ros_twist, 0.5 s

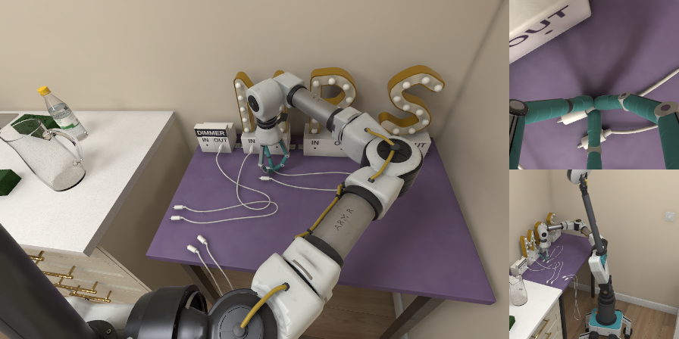R 648 -239 17, 5 -1 -100, -93 -37 -4, 3, tips 0 -8 198, 5 4 198, -9 5 199. Base. Camera 6 -276 696, 68 11 -72, 2 -99 -13

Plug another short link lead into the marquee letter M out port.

twist: {linear: {x: -0.002, y: 0.000, z: 0.053}, angular: {x: 0.00, y: 0.00, z: 0.00}}
gripper: {position: 0.000}
thumb: {thumb_x: 0.000, thumb_y: 0.000, thumb_z: 0.000}
index: {index_x: 0.000, index_y: 0.000, index_z: 0.000}
middle: {middle_x: 0.000, middle_y: 0.000, middle_z: 0.000}
cmd_vel: {linear: {x: 0.000, y: 0.000}, angular: {z: 0.000}}
